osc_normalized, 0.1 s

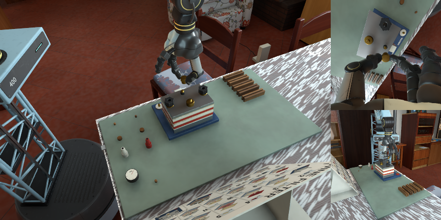R 720 22 206, -4 3 -100, -74 67 5, 18, tips 0 -22 175, 30 96 176, 0 19 177, -30 95 176. Base. Camera 719 -607 709, -9 68 -73, 100 3 -9

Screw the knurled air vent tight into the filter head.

[0.002, 0.010, -0.028, 0.000, -0.001, 0.045, 0.96, 0.000, 0.000, 0.000, 0.000, -0.007, 0.004, 0.000, 0.000, 0.000, 0.000, 0.000, 0.000, 0.000, 0.000, 0.000]
